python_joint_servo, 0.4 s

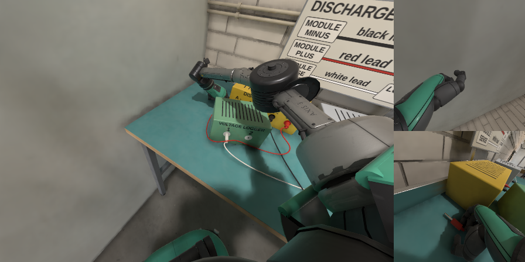R joints 101 28 -119 43 -105 92 -28, 647 -431 -2, 28 -22 -94, -62 -79 0, 14, tips 17 26 107, 17 68 108, 7 44 75, -10 40 66, -21 39 60. L joints 113 22 -10 117 30 -96 133, 332 164 746, 50 -70 51, -80 -60 -3, 0, tips 52 -88 73, 17 -80 125, 4 -87 125, -13 -88 121, -28 -92 108. Torso joints 205. Base. Head -26 38. Camera 152 -38 403, 60 -34 -73, -43 -90 7
right.servo_j([1.769, 0.480, -2.068, 0.746, -1.838, 1.610, -0.497])
right.gripper.move(0.014)
right.move_thumb(0.017, 0.026, 0.107)
right.move_index(0.017, 0.068, 0.108)
right.move_middle(0.007, 0.044, 0.075)
right.move_ring(-0.010, 0.040, 0.066)
right.move_little(-0.021, 0.039, 0.060)
left.servo_j([1.975, 0.379, -0.166, 2.049, 0.524, -1.683, 2.328])
left.gripper.move(0.000)
left.move_thumb(0.052, -0.088, 0.073)
left.move_index(0.017, -0.080, 0.125)
left.move_middle(0.004, -0.087, 0.125)
left.move_ring(-0.013, -0.088, 0.121)
left.move_little(-0.028, -0.092, 0.108)
torso.move(0.205)
base.move(0.000, 0.000, 0.000)
head.move(-0.450, 0.660)

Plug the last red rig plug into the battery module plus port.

right.servo_j([1.753, 0.451, -2.065, 0.701, -1.835, 1.606, -0.508])
right.move_index(0.017, 0.068, 0.107)
right.move_middle(0.006, 0.044, 0.074)
right.move_ring(-0.010, 0.041, 0.066)
left.servo_j([1.974, 0.379, -0.166, 2.049, 0.523, -1.682, 2.328])
left.move_thumb(0.051, -0.088, 0.073)
left.move_little(-0.028, -0.093, 0.108)
